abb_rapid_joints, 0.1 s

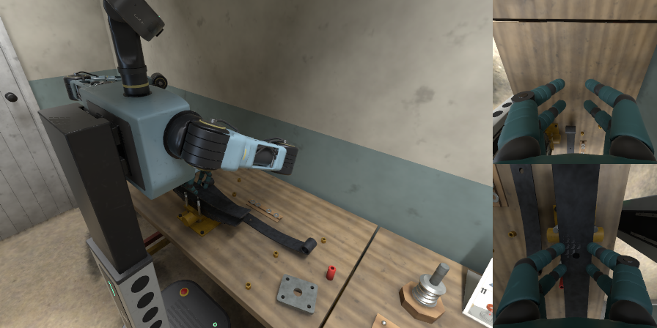R joints 65 15 -95 130 -116 97 115, 213 9 167, 0 0 -100, -100 0 0, 30, tips 19 -21 131, 19 25 132, -19 25 131, -19 -21 131. L joints 106 97 -109 118 -93 88 22, 363 430 235, 0 0 -100, 100 1 0, 28, tips 18 22 131, 19 -22 131, -19 -22 131, -19 22 131. Torso joints 791. Base. Camera -245 -627 740, 64 56 -52, 66 -75 2
T_ROB_R: MoveAbsJ [64.8,14.7,-94.8,130.4,-115.9,97.3,114.9], vmax, fine, tool0;
T_ROB_R: g_MoveTo 30.0;
T_ROB_R: Set_thumb [18.6,-21.2,131.0];
T_ROB_R: Set_index [18.6,25.0,131.5];
T_ROB_R: Set_middle [-18.6,25.1,131.2];
T_ROB_R: Set_ring [-18.6,-21.1,131.3];
T_ROB_L: MoveAbsJ [106.1,96.8,-109.1,117.6,-93.2,88.1,21.6], vmax, fine, tool0;
T_ROB_L: g_MoveTo 28.0;
T_ROB_L: Set_thumb [18.4,22.2,131.1];
T_ROB_L: Set_index [18.6,-22.0,131.0];
T_ROB_L: Set_middle [-18.6,-21.6,130.8];
T_ROB_L: Set_ring [-18.6,21.8,131.3];
Set_torso [790.8];
Set_base [0.0,0.0,0.0];

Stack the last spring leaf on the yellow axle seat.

T_ROB_R: MoveAbsJ [64.5,14.8,-95.4,130.0,-116.6,96.8,114.4], vmax, fine, tool0;
T_ROB_R: g_MoveTo 15.5;
T_ROB_R: Set_thumb [18.6,7.4,116.5];
T_ROB_R: Set_index [18.6,-18.2,107.3];
T_ROB_R: Set_middle [-18.6,-17.0,108.1];
T_ROB_R: Set_ring [-18.6,19.5,106.4];
T_ROB_L: MoveAbsJ [106.1,96.8,-109.1,117.7,-93.2,88.1,21.6], vmax, fine, tool0;
T_ROB_L: g_MoveTo 28.3;
T_ROB_L: Set_thumb [18.4,22.4,131.2];
T_ROB_L: Set_index [18.6,-22.3,131.1];
T_ROB_L: Set_middle [-18.6,-21.9,130.9];
T_ROB_L: Set_ring [-18.6,22.5,131.1];
Set_base [-0.2,0.0,0.0];
